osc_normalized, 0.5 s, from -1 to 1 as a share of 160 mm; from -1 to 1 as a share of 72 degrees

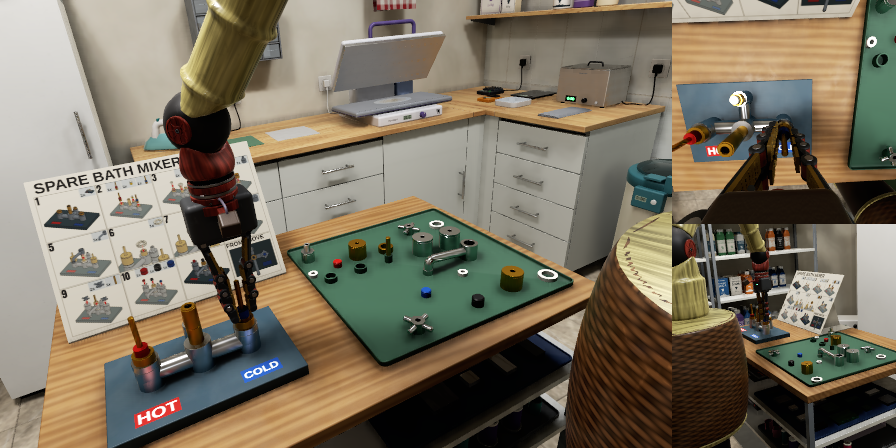R 539 388 107, -1 -2 -100, -8 -100 3, 18. Base. Camera -20 533 486, 78 -46 -42, -54 -84 -7

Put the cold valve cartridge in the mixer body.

[-0.001, -0.001, -0.028, 0.000, 0.000, 0.000, 0.54, 0.000, 0.000, 0.000]
